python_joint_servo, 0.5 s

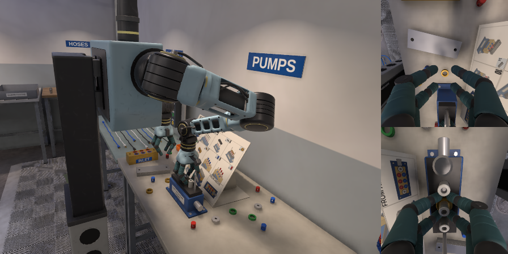R joints 73 13 -118 111 -119 68 107, 271 -3 901, 0 0 -100, -100 0 0, 6, tips 19 -11 130, 19 11 131, -19 10 131, -19 -11 130. L joints 79 65 -125 137 -128 65 82, 261 211 936, 0 0 -100, 100 0 0, 22, tips 19 19 131, 19 -19 131, -19 -19 131, -19 19 131. Torso joints 834. Base. Camera -144 -723 1410, 48 82 -32, 87 -49 5
right.servo_j([1.273, 0.235, -2.057, 1.931, -2.071, 1.189, 1.867])
right.gripper.move(0.006)
right.move_thumb(0.019, -0.011, 0.130)
right.move_index(0.019, 0.011, 0.131)
right.move_middle(-0.019, 0.010, 0.131)
right.move_ring(-0.019, -0.011, 0.130)
left.servo_j([1.385, 1.134, -2.175, 2.396, -2.240, 1.142, 1.436])
left.gripper.move(0.022)
left.move_thumb(0.019, 0.019, 0.131)
left.move_index(0.019, -0.019, 0.131)
left.move_middle(-0.019, -0.019, 0.131)
left.move_ring(-0.019, 0.019, 0.131)
torso.move(0.834)
base.move(0.000, 0.000, 0.000)

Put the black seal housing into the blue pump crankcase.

right.servo_j([1.277, 0.239, -2.056, 1.938, -2.069, 1.191, 1.868])
right.gripper.move(0.019)
right.move_thumb(0.019, -0.019, 0.131)
right.move_index(0.019, 0.019, 0.131)
right.move_middle(-0.019, 0.018, 0.131)
right.move_ring(-0.019, -0.019, 0.131)
left.servo_j([1.346, 1.051, -2.198, 2.425, -2.312, 1.163, 1.414])
left.move_index(0.019, -0.020, 0.131)
left.move_ring(-0.019, 0.019, 0.132)
